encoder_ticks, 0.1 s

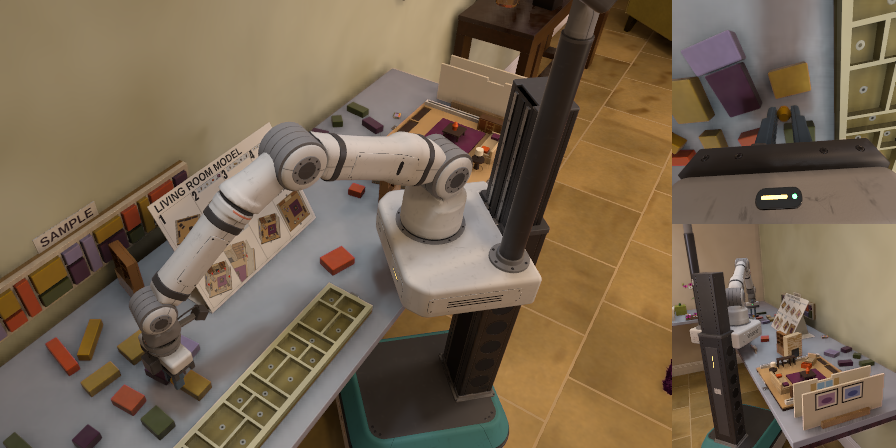R joints -23 60 73 0 47 -15, 670 261 46, 0 0 -100, -63 78 0, 18. Torso joints 572. Base. Camera 475 976 1102, -14 -72 -68, -98 17 1
1784,2728,2877,2045,2585,1873,18,572,0,0,2048

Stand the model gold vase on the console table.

1805,2629,3047,2045,2515,1910,15,572,0,0,2048
